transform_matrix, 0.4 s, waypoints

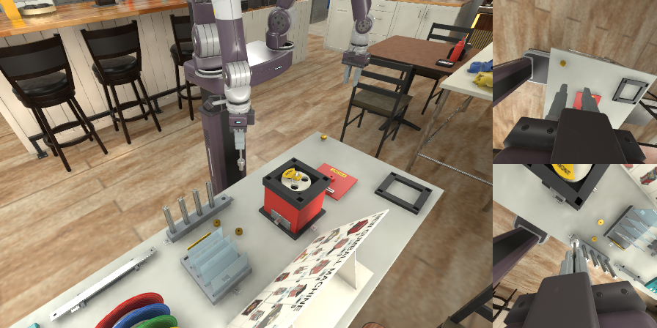R 329 -307 296, 0 0 -100, 71 -71 0, 7. L 354 312 321, 0 0 -100, 100 5 0, 30. Base. Camera 835 -742 772, -57 52 -64, 69 73 -2
right matrix: 0.708 0.706 0.000 0.329 0.706 -0.708 -0.004 -0.307 -0.003 0.003 -1.000 0.296; gripper: 0.007
left matrix: -0.045 0.999 0.002 0.354 0.999 0.045 0.003 0.312 0.002 0.002 -1.000 0.321; gripper: 0.030
base: 0.000 0.000 0.000

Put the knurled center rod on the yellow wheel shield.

right matrix: 0.276 0.961 0.000 0.369 0.961 -0.276 0.003 -0.278 0.003 -0.001 -1.000 0.322; gripper: 0.000
left matrix: -0.045 0.999 0.001 0.354 0.999 0.045 0.002 0.312 0.002 0.002 -1.000 0.321
